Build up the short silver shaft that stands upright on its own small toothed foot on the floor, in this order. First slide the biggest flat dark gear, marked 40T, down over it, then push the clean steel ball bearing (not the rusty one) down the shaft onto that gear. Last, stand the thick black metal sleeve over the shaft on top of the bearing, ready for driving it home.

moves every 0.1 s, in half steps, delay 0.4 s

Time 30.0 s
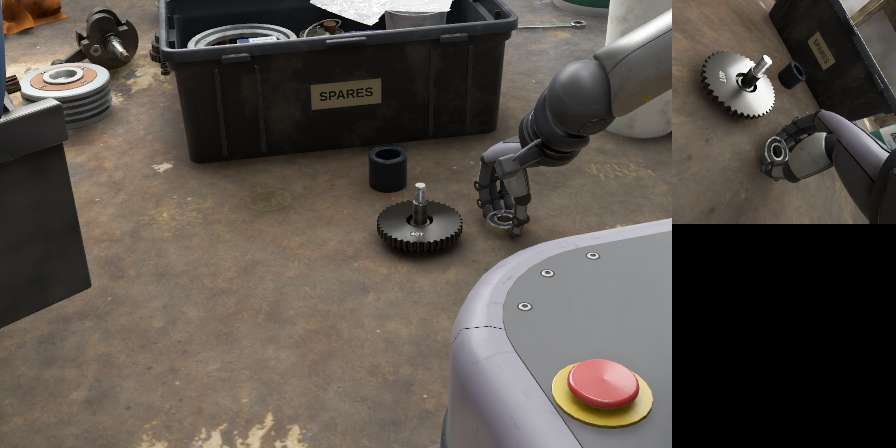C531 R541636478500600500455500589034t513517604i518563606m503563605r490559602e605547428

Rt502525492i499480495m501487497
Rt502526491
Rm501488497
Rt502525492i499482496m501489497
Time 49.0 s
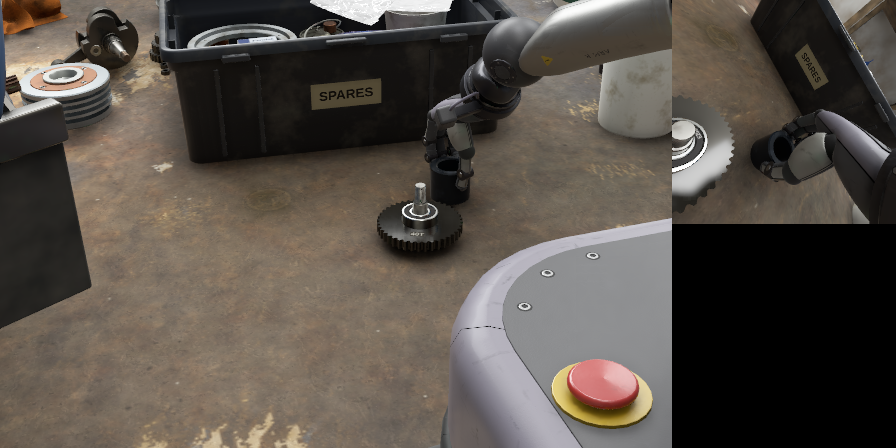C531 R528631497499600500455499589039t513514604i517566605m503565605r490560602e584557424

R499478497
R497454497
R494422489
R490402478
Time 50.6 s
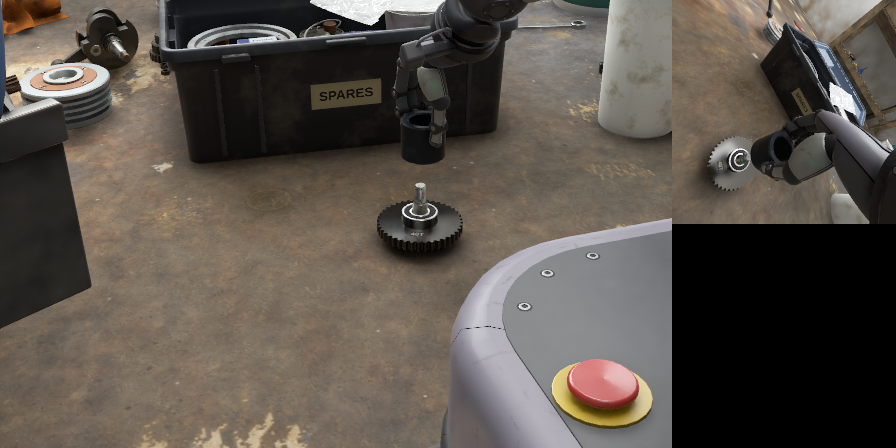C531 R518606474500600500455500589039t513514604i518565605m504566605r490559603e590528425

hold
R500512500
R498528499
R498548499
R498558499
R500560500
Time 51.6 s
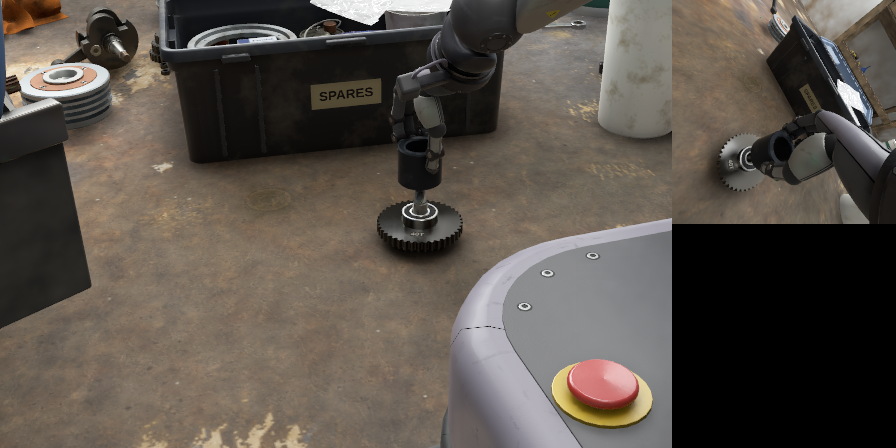C531 R517617474500600499455500589039t513514604i518565605m504566605r490559603e587534425

Rt504534488m500486497
hold
hold
R500500500t502527493i499483497m500490498
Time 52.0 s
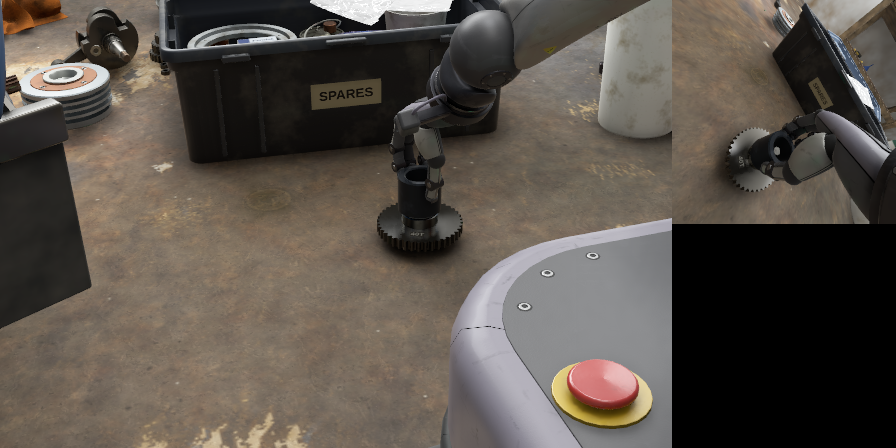C531 R517622474500600500455500589039t513514604i518565605m504566605r490559602e585538425

Rt500509498i500494499m500497499
Rt499499500i500501500m500501500r500501500
Rt500498500i500502500m501502500r500503500
Rt500497500i500503500m500504500r500504500
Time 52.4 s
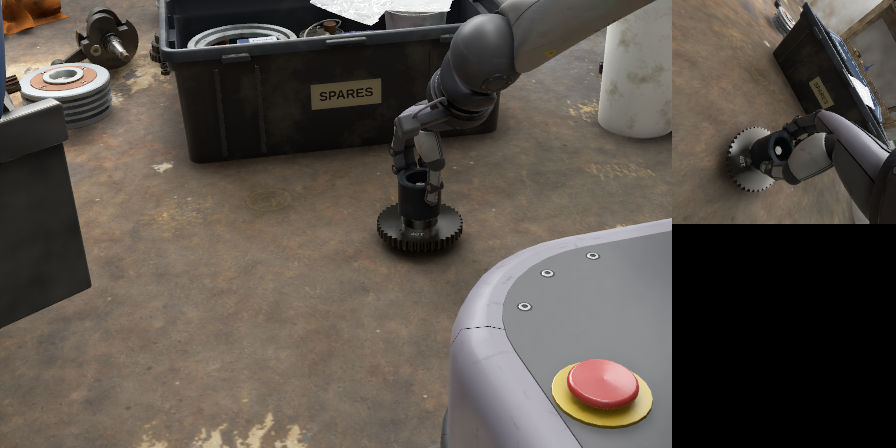C531 R517622474500600500455500589039t514514605i518566605m503565606r490558602e586538425

Rt500497500i500504500m500504500r500505500
Rt500488500i500511500m500511500r500516500
Rr500516500
Rt500492500i500506500m500506500
Rt500498500r500505499
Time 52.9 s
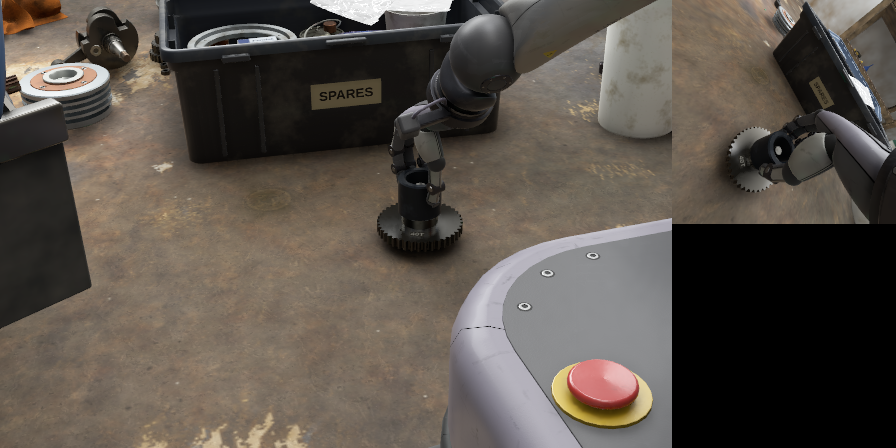C531 R517622474500600500455500589045t513511605i518568605m503569606r490562603e585538425

R500494500
R500476500
R501452498
R502424496
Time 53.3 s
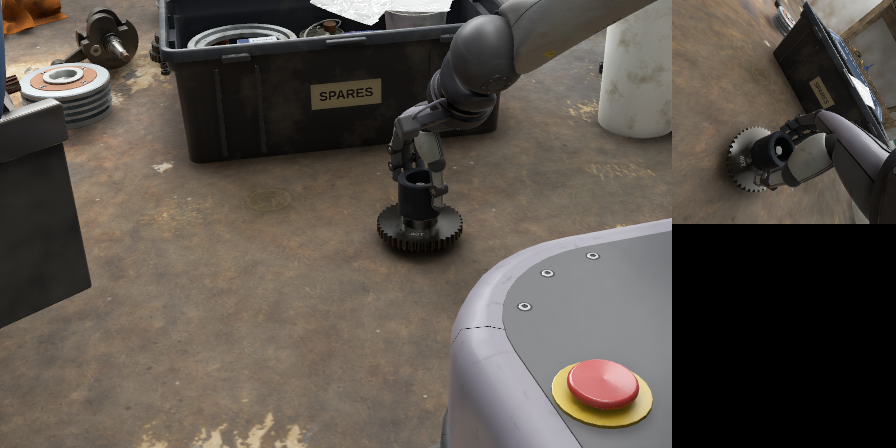C531 R517623474500600500455500589065t513500605i518578606m503578606r489578603e585538425

R504406491
R511400481
R515406470
R517422466
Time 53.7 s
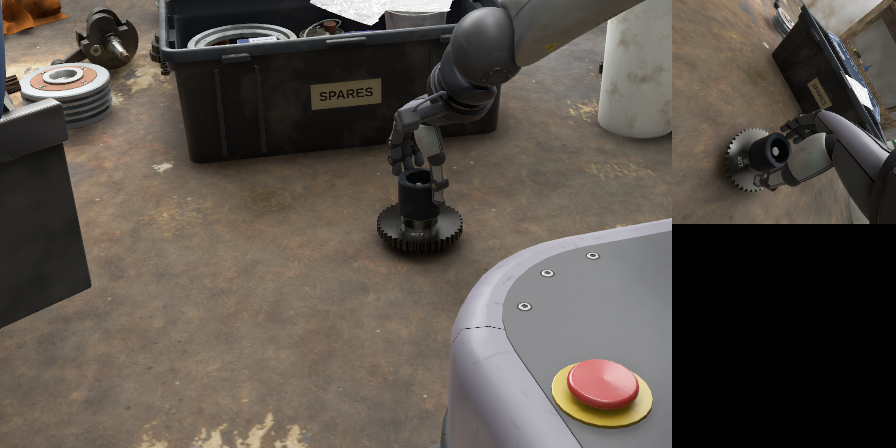C531 R517616474500600500455500589065t513501605i518578606m503578606r489578602e587534425

R515440470
R509464480
R505482489
hold
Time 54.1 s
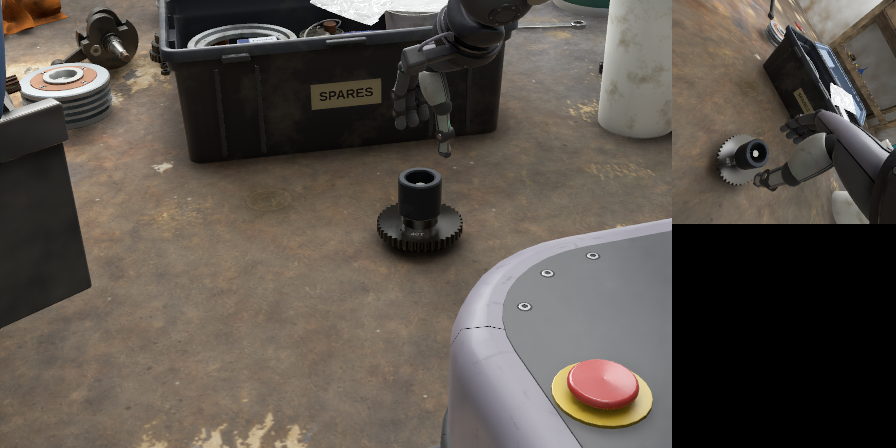C531 R519602470500600500455500589065t513501605i518578606m503578606r489578602e593522423

hold
hold
hold
hold
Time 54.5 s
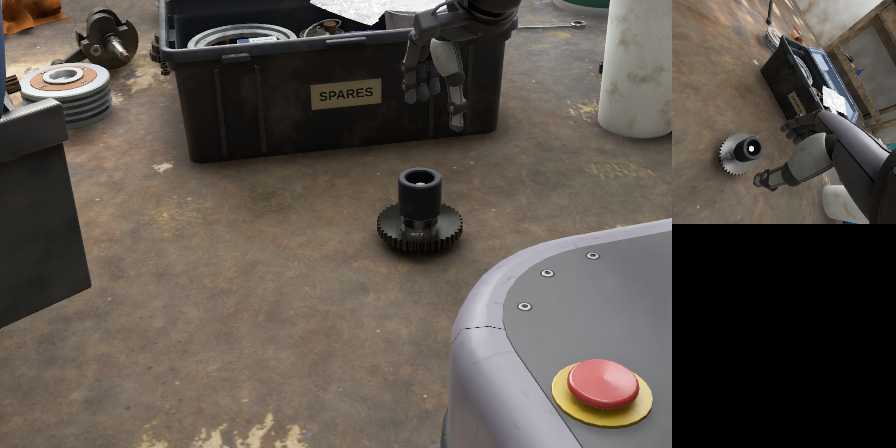C531 R521596467500600500455500589065t513501605i518578606m503578606r489578602e595518422

hold
hold
hold
hold
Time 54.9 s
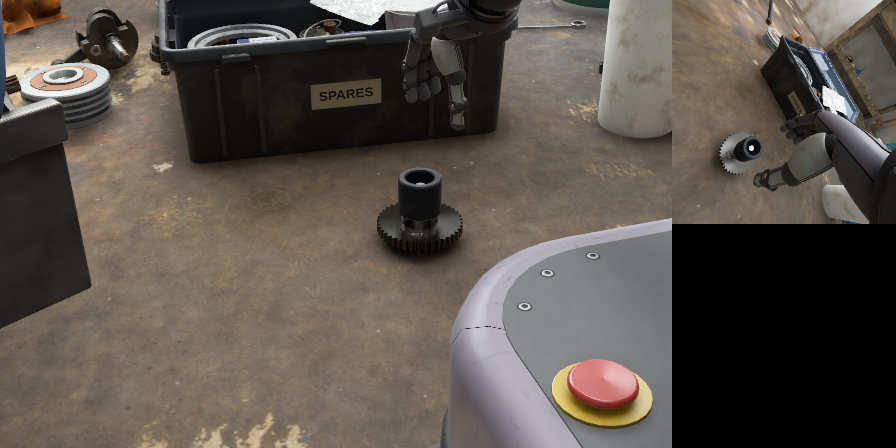C531 R521596467500600500455500589065t513501605i518578606m503578606r489578602e595518422

hold
hold
hold
hold
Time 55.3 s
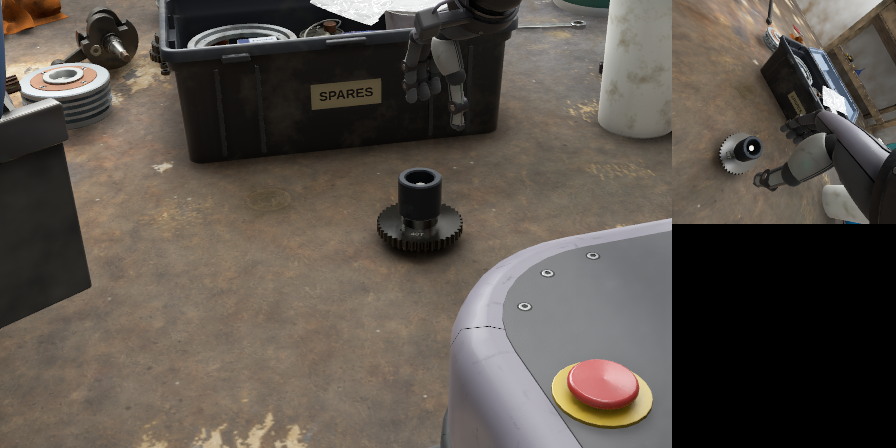C531 R521596467500600500455500589065t513501605i518578606m503578606r489578602e595518422

done
